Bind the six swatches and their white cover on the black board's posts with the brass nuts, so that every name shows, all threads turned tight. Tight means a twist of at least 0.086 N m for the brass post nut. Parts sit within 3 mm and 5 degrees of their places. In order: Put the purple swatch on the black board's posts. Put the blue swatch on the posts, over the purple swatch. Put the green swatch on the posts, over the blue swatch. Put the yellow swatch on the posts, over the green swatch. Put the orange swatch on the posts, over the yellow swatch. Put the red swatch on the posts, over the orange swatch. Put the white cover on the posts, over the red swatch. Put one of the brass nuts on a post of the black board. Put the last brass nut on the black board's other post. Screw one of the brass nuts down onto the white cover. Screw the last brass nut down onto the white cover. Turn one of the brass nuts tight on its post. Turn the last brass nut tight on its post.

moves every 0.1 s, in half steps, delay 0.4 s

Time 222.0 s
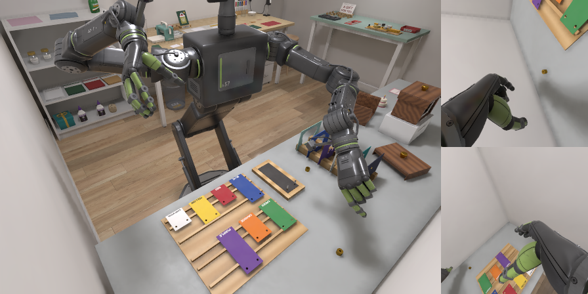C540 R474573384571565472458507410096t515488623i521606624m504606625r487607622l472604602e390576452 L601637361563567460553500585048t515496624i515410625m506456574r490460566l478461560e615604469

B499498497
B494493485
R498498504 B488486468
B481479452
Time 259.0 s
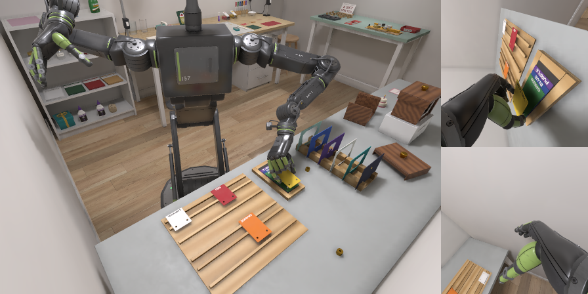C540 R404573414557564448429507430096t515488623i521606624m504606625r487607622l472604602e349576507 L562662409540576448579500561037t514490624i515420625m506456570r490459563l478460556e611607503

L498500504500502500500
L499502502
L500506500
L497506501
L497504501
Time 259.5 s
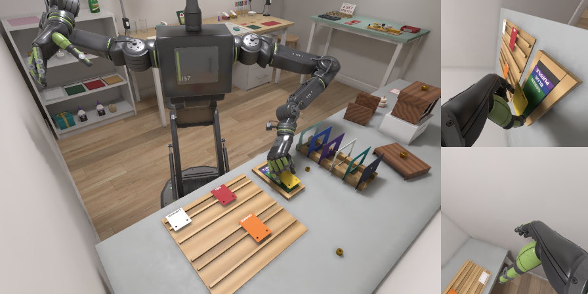C540 R404573414557564448429507430096t515488623i521606624m504606625r487607622l472604602e349576507 L562663409540576448579500561037t514490624i515420625m506456570r490459563l478460556e611607502

hold
L501500498
L503500499
hold
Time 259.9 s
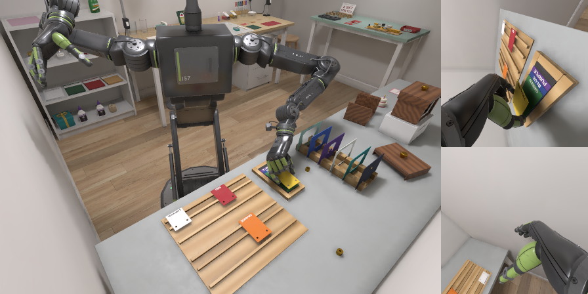C540 R404573414557564448429507430096t515488623i521606624m504606625r487607622l472604602e349576507 L561664409539576448580500561037t514490624i515420625m506456570r490459563l478460556e611607502

hold
hold
hold
L500502500
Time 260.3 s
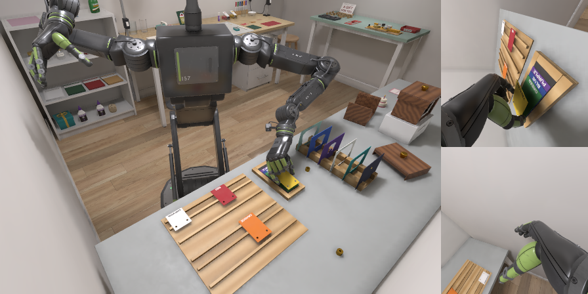C540 R404573414557564448429507430096t515488623i521606624m504606625r487607622l472604602e349576507 L561664409539576448580500561037t514490624i515420625m506456570r490459563l478460556e611608502

L499506502
L499508502
L498508499
L500506500
L502504501
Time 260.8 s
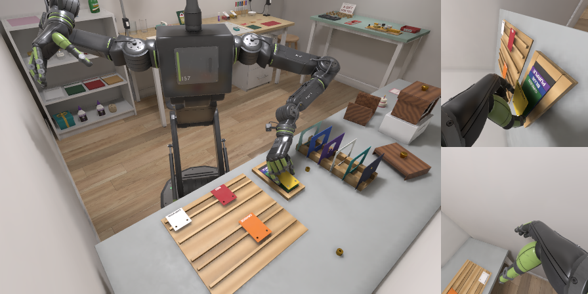C540 R404573414557564448429507430096t515488623i521606624m504606625r487607622l472604602e349576507 L561664409539576448580500561037t514490624i515420625m506456570r490459563l478460556e611608502

hold
hold
hold
hold
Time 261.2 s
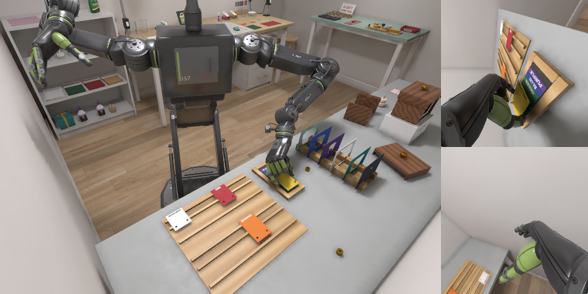C540 R404573414557564448429507430096t515488623i521606624m504606625r487607622l472604602e349576507 L561666409539576448580500560037t514490624i515420625m506456570r490459563l478460556e610609502

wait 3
L503498499502500501500
L503498499503500504500
L502498496503500504500
L502498496504500502500
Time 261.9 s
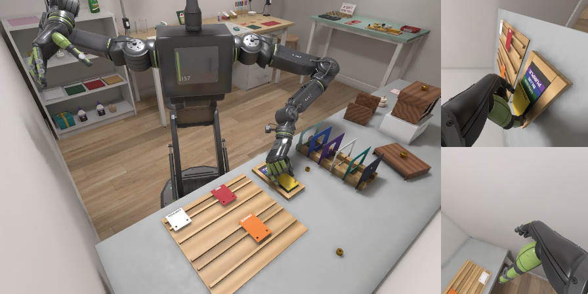C540 R404573414557564448429507430096t515488623i521606624m504606625r487607622l472604602e349576507 L561666409539576448580500560037t514490624i515420625m506456570r490459563l478460556e610609502

L499498497504500502500
L496498498504500504500
L497500501
L501500503
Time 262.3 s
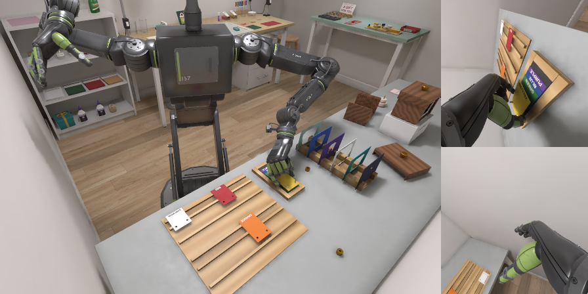C540 R404573414557564448429507430096t515488623i521606624m504606625r487607622l472604602e349576507 L562666409538578449580501560037t514490624i515420625m506456570r490459563l478460556e610608502

hold
L502498501
hold
hold
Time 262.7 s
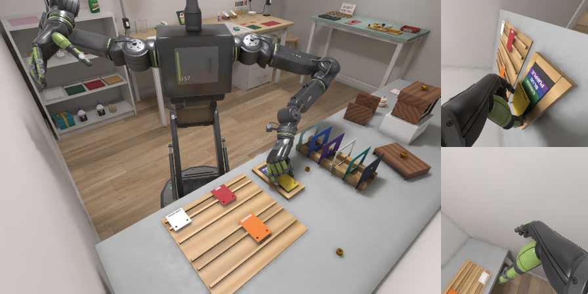C540 R404573414557564448429507430096t515488623i521606624m504606625r487607622l472604602e349576507 L561666409536579451580501560037t514490624i515420625m506456570r490459563l478460556e610608501

hold
hold
hold
L500500500t501498500i500502500
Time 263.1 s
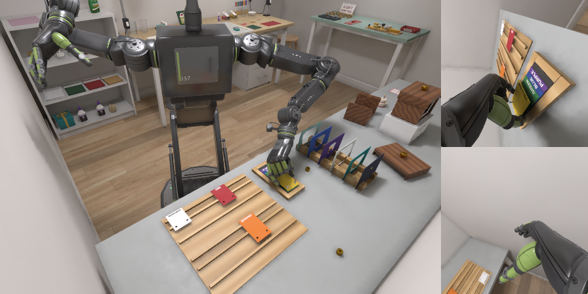C540 R404573414557564448429507430096t515488623i521606624m504606625r487607622l472604602e349576507 L561666409536579451580501560037t514490624i515420625m506456570r490459563l478460556e611607502

L500502500t500501500i500501500
Lt500502500i500498500
L500498500t500504500i500495500
L500490500499500497500t500507500i500490500m500500501r500500501l500500501
L499478497496500496500t501504500m500500503r500500502
L485470481490500493500m500500503l500501502
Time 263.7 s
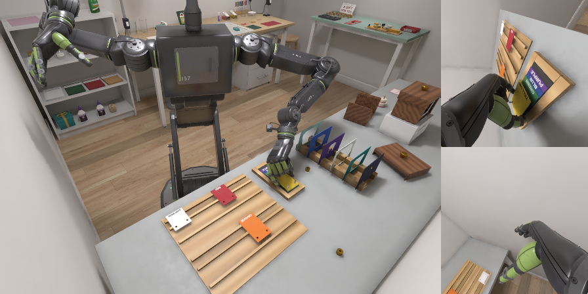C540 R404573414557564448429507430096t515488623i521606624m504606625r487607622l472604602e349576507 L561667409536579451580501560038t514491624i515420626m506456570r490459563l478460556e610608502

L468468461485500490500i500499500m500500503r500500502l501501502e488512458
L452482440484500487500
L443496426484500487500
L437506421488500489500
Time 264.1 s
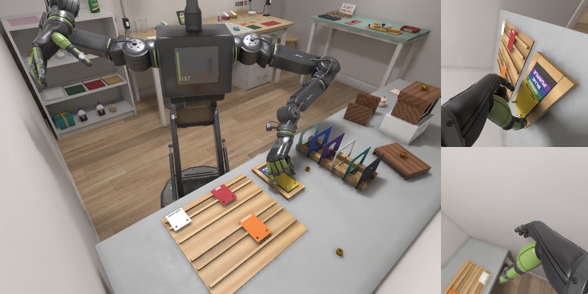C540 R404573414557564448429507430096t515488623i521606624m504606625r487607622l472604602e349576507 L561665409538578450580500560048t514497624i515411626m506457571r490459564l478460557e611607502

L437506421492498494500
L438504419
L440502420500500500500
L441504423504502504500
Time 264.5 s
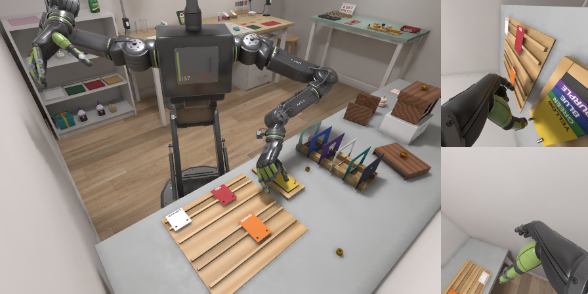C540 R404573414557564448429507430096t515488623i521606624m504606625r487607622l472604602e349576507 L550661395544568441580500560048t515497624i515410626m506457574r490460566l479461559e606613489

L442508428508502506500e440496429
L457514447508500506500
L475520469504500504500
L491516491
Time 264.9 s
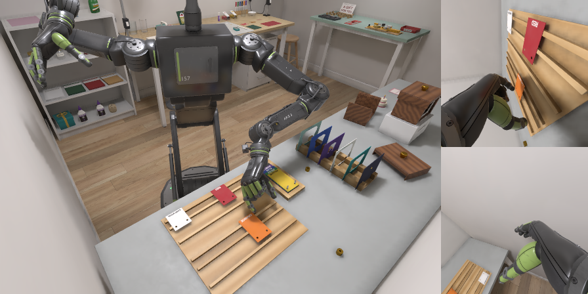C540 R404573414557564448429507430096t515488623i521606624m504606625r487607622l472604602e349576507 L537662377546567441579500561048t515497624i515410626m506457574r490459566l479461559e593620471

hold
hold
L502498501
hold
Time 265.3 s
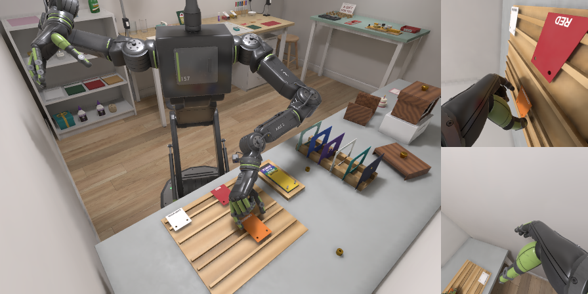C540 R404573413557564448429507430096t515488623i521606624m504606625r487607622l472604602e349576506 L529666367543571444579499561048t515497624i515410626m506457574r490459566l479461559e583620460

hold
hold
hold
hold
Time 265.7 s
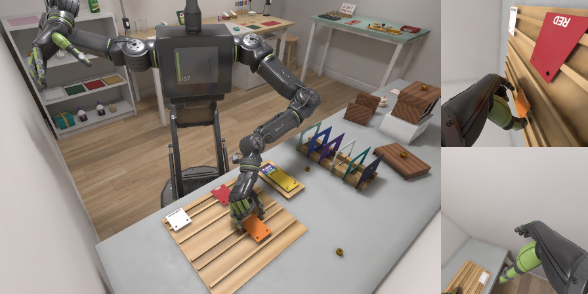C540 R404573414557564449429507430096t515488623i521606624m504606625r487607622l472604602e349576506 L529666367543571444579500561048t515497624i515410626m506457574r490459566l479461559e582620460

hold
L503498504
hold
L503498504
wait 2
L501510503t500494500i500504500
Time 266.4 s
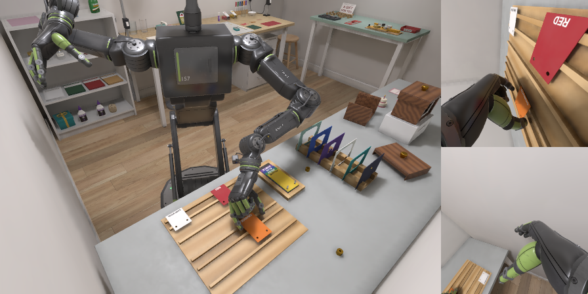C540 R404573414557564449429507430096t515488623i521606624m504606625r487607622l472604602e349576506 L529666367543571444579500561048t515497624i515410626m506457574r490459566l479461559e582620460

L501520503
L501518503t500495500i500504500
L502510501t500495500i500504500
Li500504500
L501502503t500496500i500504500
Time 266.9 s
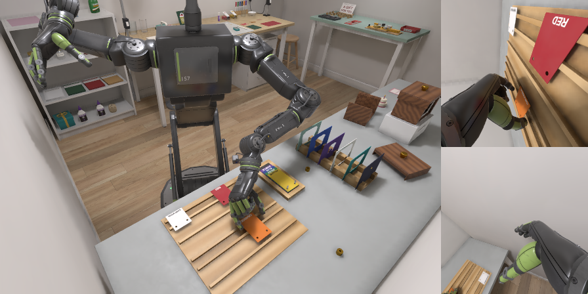C540 R404573414557564449429507430096t515488623i521606624m504606625r487607622l472604602e349576506 L529667368543571444579500561047t515495624i515411626m506457574r490459566l479461559e582621460

Lt500497500i500505500
Lt500501500i500501500
L502500501502500501500t501498500i501502500m500500499r500500499l500500499
Lm500500498r500500498
